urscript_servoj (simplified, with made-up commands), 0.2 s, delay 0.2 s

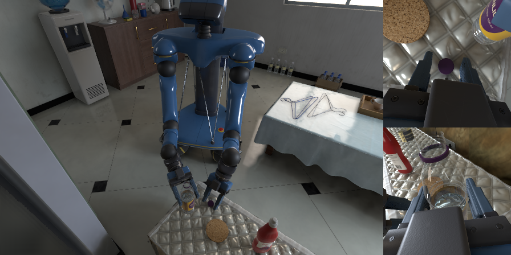R joints -19 33 83 27 -46 -25, 752 88 101, 75 60 -27, 62 -78 0, 63. L joints 2 32 92 16 -93 -23, 703 171 20, 52 -26 -81, -45 -89 0, 49. Torso joints 30. Camera 1153 214 811, -75 -20 -64, -24 97 -2
right: servoj([-0.3246, 0.5822, 1.4426, 0.4778, -0.8013, -0.4411])
right: rq_move(84)
left: servoj([0.0272, 0.5666, 1.6093, 0.2787, -1.6145, -0.4018])
left: rq_move(122)
set_torso([0.030])

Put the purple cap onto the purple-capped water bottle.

right: servoj([-0.3248, 0.5833, 1.4404, 0.4781, -0.8009, -0.4413])
right: rq_move(106)
left: servoj([0.0272, 0.5684, 1.6068, 0.2788, -1.6143, -0.4017])
left: rq_move(144)
